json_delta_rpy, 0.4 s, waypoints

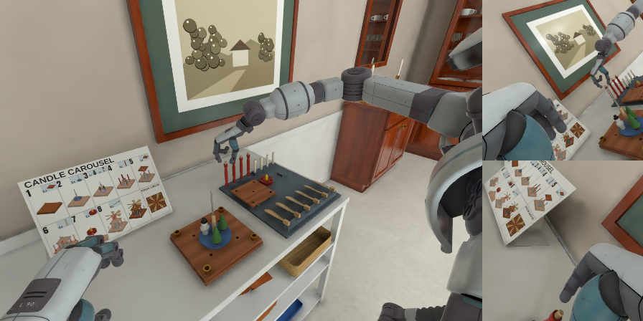R 880 -35 168, 4 3 -100, 87 50 5, 19, tips 22 31 153, 23 85 155, 8 54 93. L 560 600 296, 37 -35 -86, -61 60 -51, 62, tips 22 -17 153, 30 -99 154, 6 -99 154. Camera 224 640 664, 56 -68 -47, -77 -63 -2

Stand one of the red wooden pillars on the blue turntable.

{"right": {"position": {"x": 0.0, "y": 0.0, "z": -18.0}, "rotation": {"roll": -0.4, "pitch": 0.1, "yaw": 0.0}, "thumb": {"thumb_x": -0.1, "thumb_y": 0.0, "thumb_z": -0.1}, "index": {"index_x": -0.2, "index_y": -0.5, "index_z": -0.1}, "middle": {"middle_x": 0.0, "middle_y": -0.6, "middle_z": -0.5}}, "left": {"position": {"x": -0.2, "y": -0.6, "z": 0.5}, "grip": 0.53, "thumb": {"thumb_x": 0.2, "thumb_y": -0.8, "thumb_z": 0.0}, "index": {"index_x": 0.0, "index_y": -0.5, "index_z": 0.4}, "middle": {"middle_x": 0.0, "middle_y": -0.8, "middle_z": 0.0}}}
